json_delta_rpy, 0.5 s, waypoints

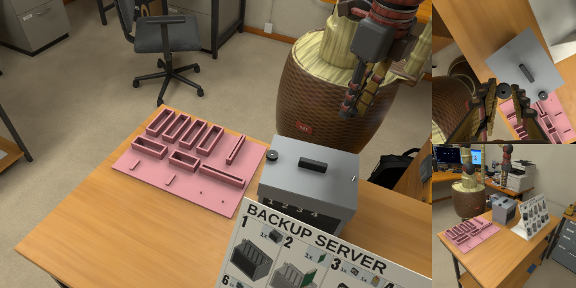R 437 162 333, 0 -1 -100, 97 -22 0, 24. Camera 991 269 737, -54 -43 -72, -64 77 2

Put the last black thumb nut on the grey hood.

{"arm": {"position": {"x": 18.4, "y": 42.7, "z": 16.4}, "rotation": {"roll": 0.3, "pitch": 0.1, "yaw": 25.9}, "grip": 0.00}}
